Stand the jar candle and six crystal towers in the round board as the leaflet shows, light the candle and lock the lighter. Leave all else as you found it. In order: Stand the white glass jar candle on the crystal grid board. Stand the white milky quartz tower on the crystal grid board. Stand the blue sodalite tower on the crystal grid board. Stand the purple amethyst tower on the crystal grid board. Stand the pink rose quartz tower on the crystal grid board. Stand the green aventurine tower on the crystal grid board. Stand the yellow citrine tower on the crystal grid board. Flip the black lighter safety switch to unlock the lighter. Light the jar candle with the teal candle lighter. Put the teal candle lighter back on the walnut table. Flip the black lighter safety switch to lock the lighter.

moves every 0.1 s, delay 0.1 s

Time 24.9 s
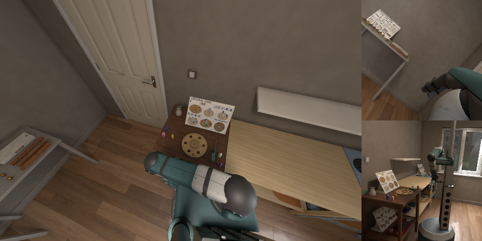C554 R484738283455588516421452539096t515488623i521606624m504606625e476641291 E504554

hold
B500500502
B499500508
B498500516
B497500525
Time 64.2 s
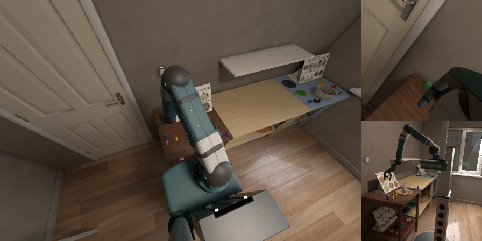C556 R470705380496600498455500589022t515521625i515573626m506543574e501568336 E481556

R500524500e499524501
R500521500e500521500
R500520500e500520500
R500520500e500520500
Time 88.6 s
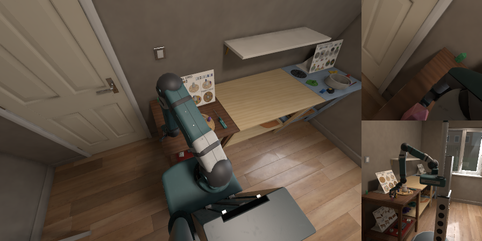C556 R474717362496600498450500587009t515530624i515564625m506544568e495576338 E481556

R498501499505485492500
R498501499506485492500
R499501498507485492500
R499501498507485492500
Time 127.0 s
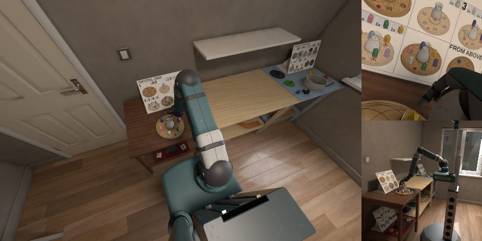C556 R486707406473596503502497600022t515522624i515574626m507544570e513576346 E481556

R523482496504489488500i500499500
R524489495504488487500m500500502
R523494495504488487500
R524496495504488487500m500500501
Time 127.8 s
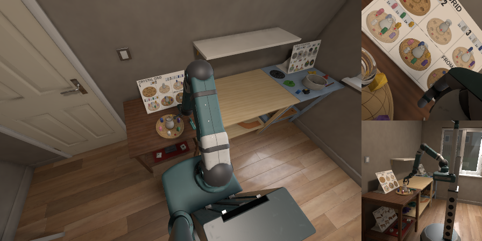C556 R508701402510599512465493593023t515521624i515573626m506543574e522567343 E481556

R525503494503488486500
R525506494503488486500
R525511495503488486500
R524515495502489486500
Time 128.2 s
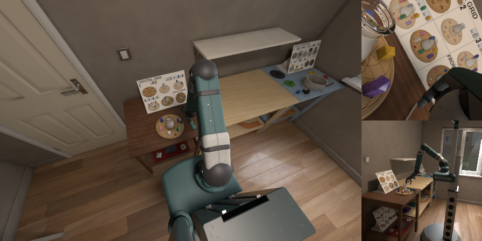C556 R519704400528594520447498585023t515521624i515573626m506543574e526568345 E481556

R524517495502489487500
R522518495502490488500
R515522496501494492500
R508523498500497496500
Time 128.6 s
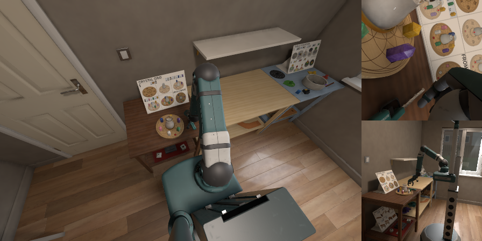C556 R528712398540588527436506577023t515521624i515573626m506543574e529575349 E481556

R503515499
R501505500
hold
hold
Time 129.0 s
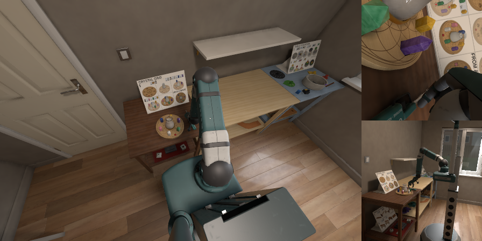C556 R529716398541587527436507576023t515521624i515573626m506543574e529579351 E481556

Rt500494500i500505500
R500501500t500482500i500517500
Rt500482500i500518500
R500501500
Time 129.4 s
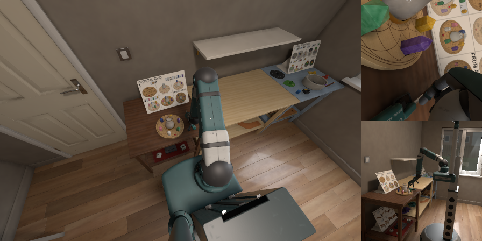C556 R529716398541587527436507576044t515507625i515588626m506544574e530579351 E481556

R500501500
R500501500
R500501500
R500501500
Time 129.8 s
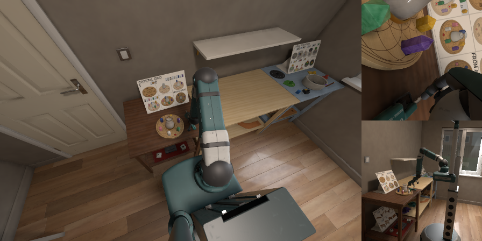C556 R529716398541587527436507576051t515501624i515592626m506544574e529579352 E481556

R500501500
R500501500
R500501500
R500502500
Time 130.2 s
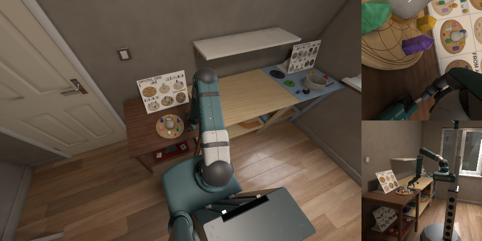C556 R529717398541587527436507576051t515501624i515592626m506544574e529580352 E481556

R500506500
R500511500
R500512500
R500510500
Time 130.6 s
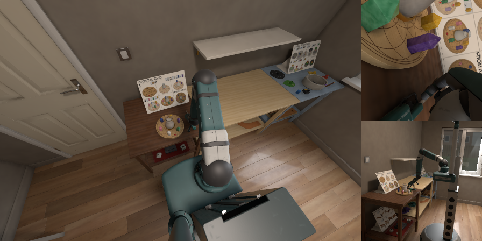C556 R529721398541587527436507576051t515501624i515592626m506544574e529584353 E481556

R501505501499505504500
R501502501497510508500
R501499501496512510500
R501499501496513510500
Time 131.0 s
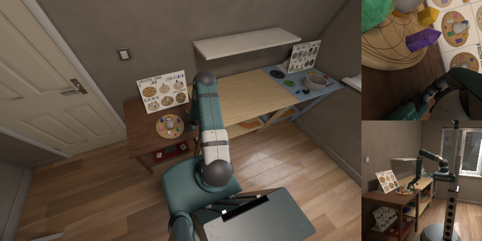C556 R529722398535592519445504583051t515501624i515592626m506544574e530584354 E481556

R502499502496514511500
R502499502496515511500
R502499502496514510500
R502499502496513509500
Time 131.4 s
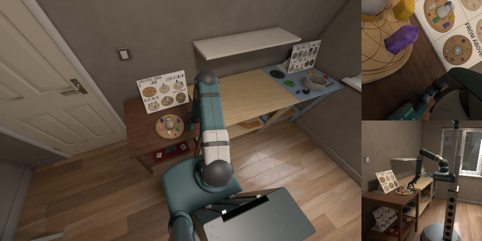C556 R529722398523597506464502593051t515501624i515592626m506544574e532583353 E481556

R501499501497512508500
R501500500498509506500
R501500500499505503500
hold
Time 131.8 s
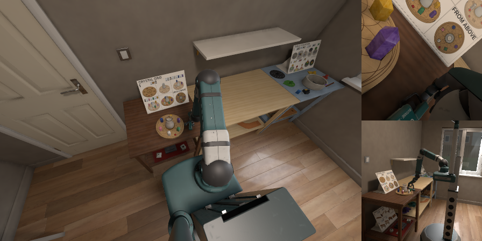C556 R529722398514599501477503597051t515501624i515592626m506544574e533582353 E481556

hold
Rt500506500i500495500
Rt500512500i500489500
Ri500489500
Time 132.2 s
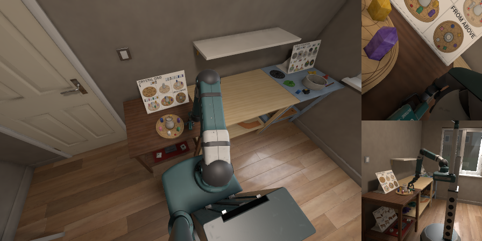C556 R529722398514599501477503597044t515506625i515587626m506544574e533582353 E481556

Rt500511500i500494500
Rt500501500i500499500
Rt500502500i500496500m500500497
Rt501502500i501495500
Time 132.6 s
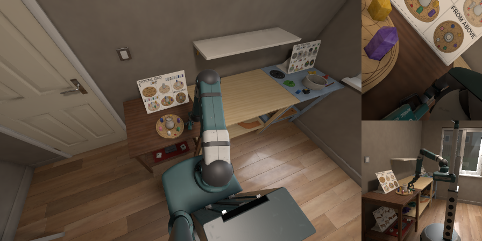C556 R529722398514599501477503597037t515511625i515583626m506544574e533582353 E481556

Rt501507499i501492499m500500497
Rt500508499i500493499m500500497
Rt500509499i500493499m500500497
Ri500492499m500500497
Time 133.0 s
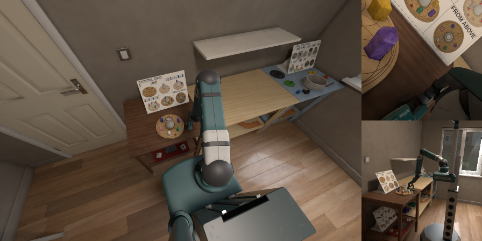C556 R529722398514599501477503597033t515514624i515580625m506544569e533582353 E481556

Rt500506500i500494500
R500499500t500502500i500498500m500500501
Rt500499500i500501500
R500498500t500499500i500501500
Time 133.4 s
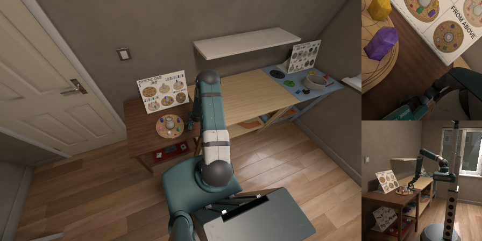C556 R529722398514599501477503597034t515513624i515581625m506544569e533582353 E481556

R500497500
R500489500
R499481498500499499500m500500501
R498485495502495497500m500500502
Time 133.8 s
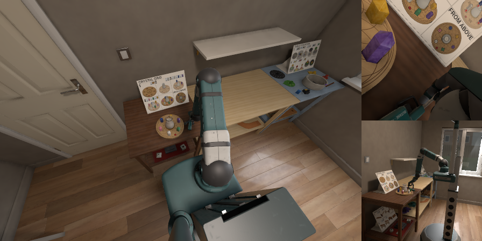C556 R529717398515599501476503597035t515512624i515582625m506544569e533578351 E481556

R497495492503491495500m500500503
R497501492504491495500t500499500m500500503
R498501494503493496500m500500503
R499500496
